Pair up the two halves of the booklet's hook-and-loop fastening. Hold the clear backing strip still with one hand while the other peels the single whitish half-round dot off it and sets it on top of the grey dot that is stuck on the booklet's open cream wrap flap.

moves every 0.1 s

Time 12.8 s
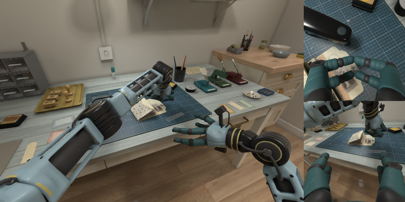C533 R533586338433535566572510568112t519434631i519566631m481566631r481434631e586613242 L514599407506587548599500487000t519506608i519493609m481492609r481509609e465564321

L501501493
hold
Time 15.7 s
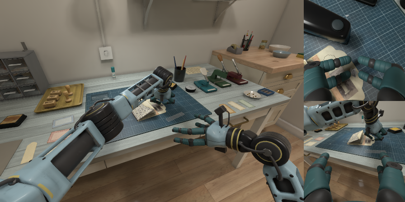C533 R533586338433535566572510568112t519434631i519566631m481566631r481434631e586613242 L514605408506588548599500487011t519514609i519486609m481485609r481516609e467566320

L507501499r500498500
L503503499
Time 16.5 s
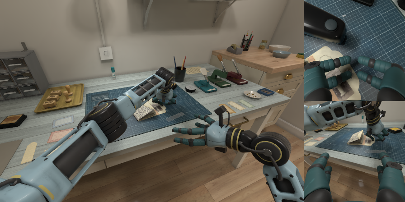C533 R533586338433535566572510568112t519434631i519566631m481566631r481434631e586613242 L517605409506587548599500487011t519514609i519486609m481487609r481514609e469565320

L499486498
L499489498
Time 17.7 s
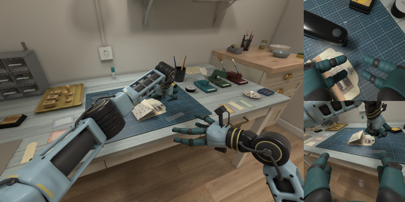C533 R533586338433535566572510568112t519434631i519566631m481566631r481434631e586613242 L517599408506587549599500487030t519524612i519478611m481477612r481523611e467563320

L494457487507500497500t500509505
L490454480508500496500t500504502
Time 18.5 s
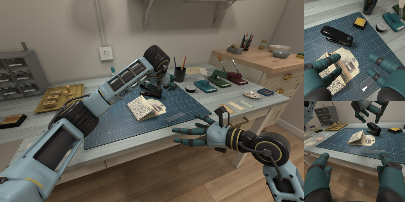C533 R533587338433535566572510569112t519434631i519566631m481566631r481434631e586613242 L511574395513576564599495487057t519536619i519464619m481464619r481537619e447566322

hold
L500498498500500500500
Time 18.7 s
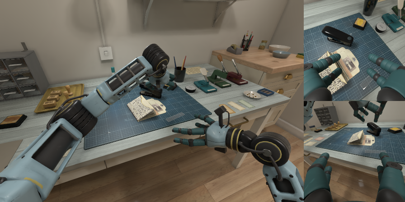C533 R533587338433535566572510568112t519434631i519566631m481566631r481434631e586613242 L511573395513576564599495487057t519536619i519464619m481464619r481537619e446566322

hold
R500499499
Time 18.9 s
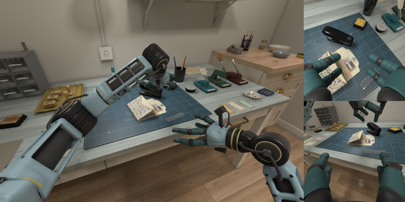C533 R533587338433535566572510568112t519434631i519566631m481566631r481434631e586613242 L511573395513576564599495487057t519536619i519464619m481464619r481537619e446566322

hold
hold
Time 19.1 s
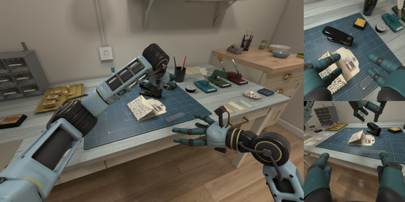C533 R533587338433535566572510568112t519434631i519566631m481566631r481434631e586613242 L511573395513576564599495487057t519536619i519464619m481464619r481537619e446566322

hold
hold
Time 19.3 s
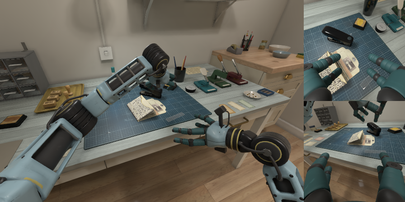C533 R533587338433535566572510568112t519434631i519566631m481566631r481434631e586613242 L511573395513576564599495487057t519536619i519464619m481464619r481537619e446566322

hold
hold
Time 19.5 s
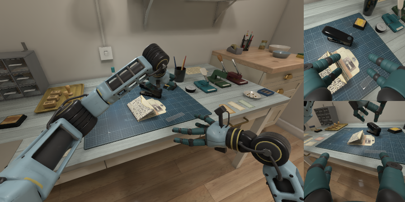C533 R533587338433535566572510568112t519434631i519566631m481566631r481434631e586613242 L511573395513576564599495487057t519536619i519464619m481464619r481537619e446566322

done
